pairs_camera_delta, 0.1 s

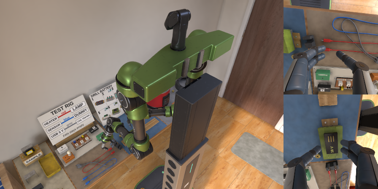R -68 275 1646, 3 75 66, 67 48 -57, 50, tips 0 -34 145, 12 33 146, -12 33 146. L -243 391 1538, 2 74 67, -75 45 -47, 27, tips 0 23 145, 12 -21 147, -12 -22 147. Base. Camera 1409, -2 -74 -67

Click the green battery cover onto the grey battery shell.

R: position x=+21 y=-36 z=-8 rotation rx=+0.0 ry=+0.1 rz=-0.1 grip=-1 thumb thumb_x=+0 thumb_y=+0 thumb_z=+0 index index_x=+0 index_y=-1 index_z=+0 middle middle_x=+0 middle_y=-1 middle_z=+0 | L: position x=+0 y=+0 z=+0 rotation rx=+0.0 ry=+0.0 rz=+0.0 grip=+1 thumb thumb_x=+0 thumb_y=+0 thumb_z=+0 index index_x=+0 index_y=+0 index_z=+0 middle middle_x=+0 middle_y=+1 middle_z=+0 | base forward=+0 left=+0 turn_left=+0.0
